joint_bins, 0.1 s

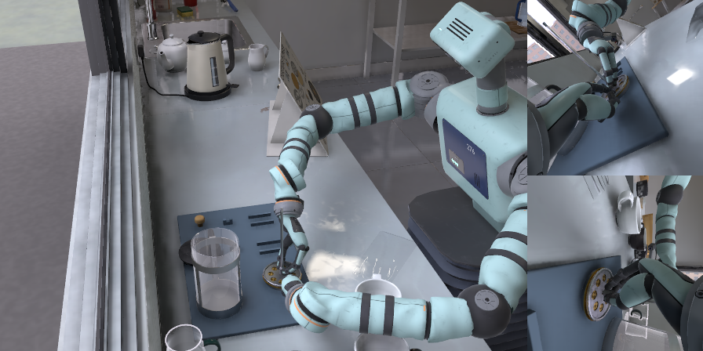R joints 86 34 -66 81 103 -49 -52, 595 74 39, 51 22 -83, -37 93 1, 5, tips 11 29 104, 20 45 105, 6 48 104. L joints 65 51 -45 70 142 -76 -47, 602 157 10, -2 -33 -94, -14 93 -33, 0, tips 28 -66 79, 23 -92 102, 5 -34 54. Torso joints 150. Base. Camera 867 1031 889, -20 -83 -52, -97 25 -2

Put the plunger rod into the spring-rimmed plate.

119 121 139 140 76 103 198 0 129 130 128 128 127 127 128 128 128 128 128 128 128 128 128 128 0 128 128 128 128 128 128 128 128 128 129 128 128 128
